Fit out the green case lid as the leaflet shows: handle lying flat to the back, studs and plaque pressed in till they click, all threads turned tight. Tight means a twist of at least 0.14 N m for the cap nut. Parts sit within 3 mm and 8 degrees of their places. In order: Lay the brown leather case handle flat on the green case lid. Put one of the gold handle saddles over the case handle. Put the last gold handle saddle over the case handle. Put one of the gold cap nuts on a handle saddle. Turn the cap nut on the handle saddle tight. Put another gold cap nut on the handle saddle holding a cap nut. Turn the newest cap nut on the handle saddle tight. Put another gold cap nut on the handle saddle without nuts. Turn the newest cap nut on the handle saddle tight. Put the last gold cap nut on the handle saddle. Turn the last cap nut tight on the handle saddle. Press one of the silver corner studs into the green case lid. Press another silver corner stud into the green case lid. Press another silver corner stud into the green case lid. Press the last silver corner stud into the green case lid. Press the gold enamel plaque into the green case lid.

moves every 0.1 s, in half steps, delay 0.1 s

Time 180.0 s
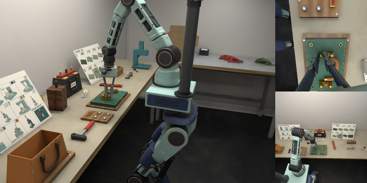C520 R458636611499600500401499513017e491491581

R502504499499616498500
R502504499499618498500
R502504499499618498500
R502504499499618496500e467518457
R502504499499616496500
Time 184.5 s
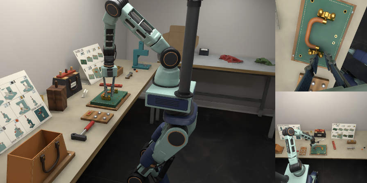C520 R458636611500600500593500537024e474501555

R500500500500382500500
R500500500500384500500
R500500500498384501500e523484534
R500500500498382501500
R500500500500384500500
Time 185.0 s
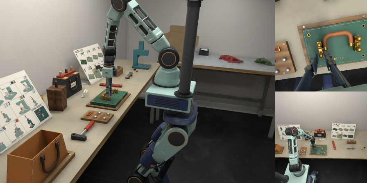C520 R458636611500600500507500600024e481495565

R500498500500382500500
R500500500500384500500
R500500500498382501500e522490535
R500500500498384501500
R500502500499384503500
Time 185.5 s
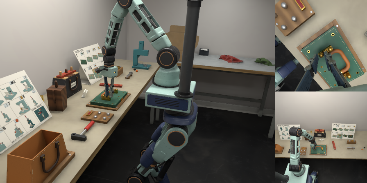C520 R458636611500600500413500549024e487492575

R500502500501384502500
R499502498500384500500e519498529
R499502498500408500500
R502502499498458501500
hold
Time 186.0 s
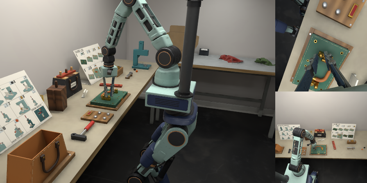C520 R458636611500600500410500456024e493491584

hold
R500502500500502500488
hold
hold
hold
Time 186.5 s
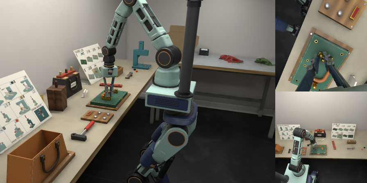C520 R458636611499600500411499455016e494491585

R500502500500508500500
R500502500500550500500
R500502500499594498500
R500504500501614497500e471506462
R502504499501620497500
